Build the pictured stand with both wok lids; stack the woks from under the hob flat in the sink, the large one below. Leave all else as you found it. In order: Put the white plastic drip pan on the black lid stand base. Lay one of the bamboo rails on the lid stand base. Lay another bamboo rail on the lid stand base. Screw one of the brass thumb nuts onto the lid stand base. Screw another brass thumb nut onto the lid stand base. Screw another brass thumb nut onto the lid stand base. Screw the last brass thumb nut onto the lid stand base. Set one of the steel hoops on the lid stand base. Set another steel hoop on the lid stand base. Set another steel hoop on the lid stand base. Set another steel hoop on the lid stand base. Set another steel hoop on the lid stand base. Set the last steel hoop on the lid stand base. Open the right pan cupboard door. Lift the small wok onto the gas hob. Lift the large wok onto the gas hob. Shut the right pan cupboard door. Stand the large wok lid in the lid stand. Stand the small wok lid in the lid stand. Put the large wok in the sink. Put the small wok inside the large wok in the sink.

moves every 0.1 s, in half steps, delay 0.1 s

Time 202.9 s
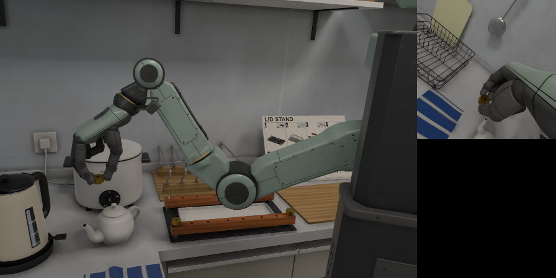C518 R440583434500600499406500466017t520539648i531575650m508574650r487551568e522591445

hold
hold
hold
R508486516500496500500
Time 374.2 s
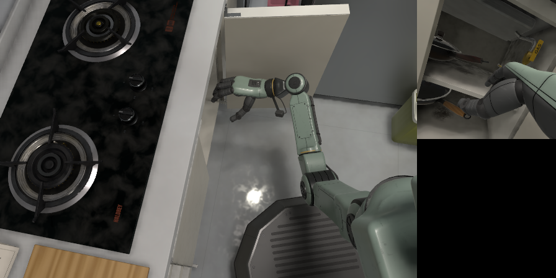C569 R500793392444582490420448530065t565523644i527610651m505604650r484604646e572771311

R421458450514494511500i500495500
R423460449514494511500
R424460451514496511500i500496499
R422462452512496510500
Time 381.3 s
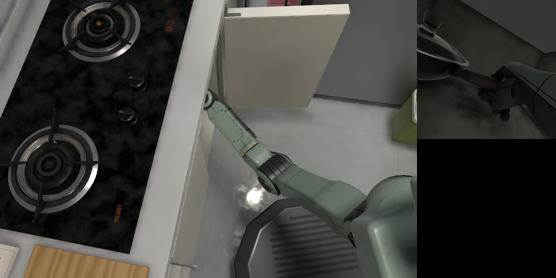C569 R426793384440580496421442518000t545575632i529562643m507532607r489528602e539759318

Rm500500495r500501496
Rt498519486m500501495r500501496
hold
R499492498493502504500
R498484496487502506500
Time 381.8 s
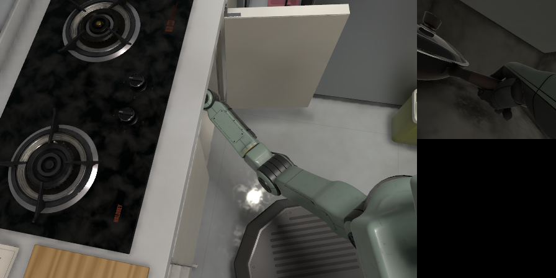C569 R426793384440580496421441519000t545575632i529562643m507533600r489529596e539759318

R498476496484502508500
R498472496481500512500t504520484r500501496
R498470496478500513500m500500499
R500468496473502513500m500500498r500501496
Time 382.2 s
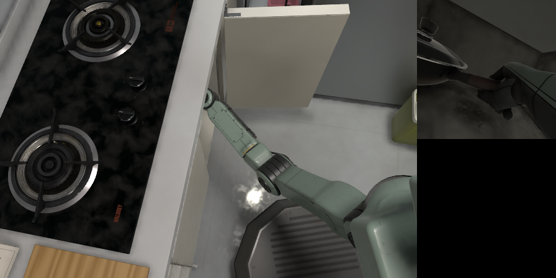C569 R425791383438578493423440521000t544571634i529560642m507533600r489529595e539759318

R500464496470502515500r500501496
R500464496468500516500r500501496
R501462497470500517500m500501499r500502496
R506452499m500501498r499502496
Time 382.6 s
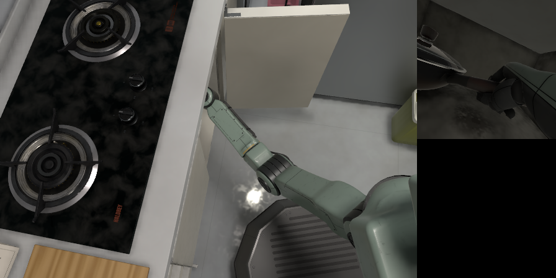C569 R425786382436576489424439525000t544567636i528557641m507533599r489531589e539759318

R508458498r499502496
R505472497478500509500m500501498r499502496
R504484498479500508500m500501498r500502496
R502486499482500509500m500501498r500502497
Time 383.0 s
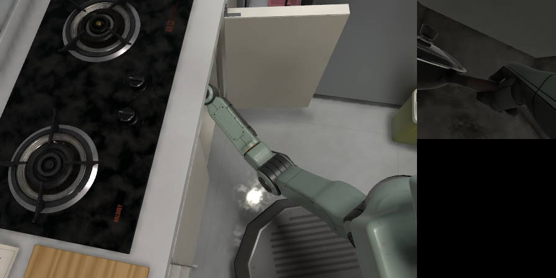C569 R425781382435576489425439525000t544567636i528556641m507534597r488534584e539760318

R504484498475500512500
R504484498470500515500
R504482500470500515500
hold
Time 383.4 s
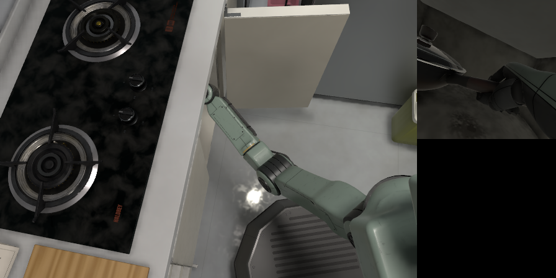C569 R425780382436576490424440524000t544567636i528556641m507535596r488535581e539759318

R505484497475500512500
R504486498477500512500
R504486498475500512500
R503488496473500513500
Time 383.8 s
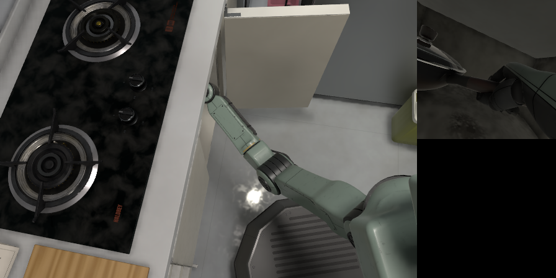C569 R425780383436576490424440525000t544567636i528556641m507535596r488535581e539759318

R503488496471500514500
hold
R503486496473500513500
R516486501474502515500
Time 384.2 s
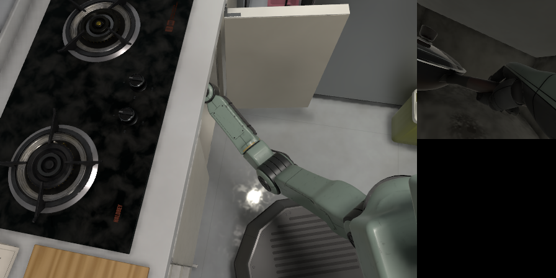C569 R425780383435576488425440526000t544566636i528556641m507535596r488535581e539759319

R536486509476506514500
R551486517478510513500
R555486517479510515500
R555486517478510518500
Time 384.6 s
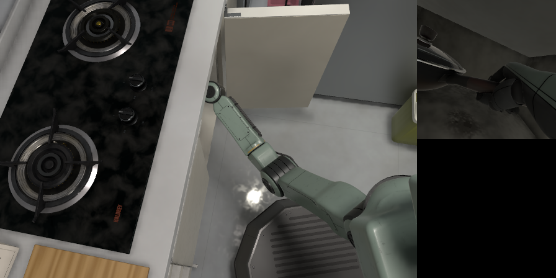C569 R431779385434575492426439528000t544566636i528556641m507535596r488535581e543762317

R555486517477510516500
R556486519477510516500
R556486519479510517500
R562488521479512517500
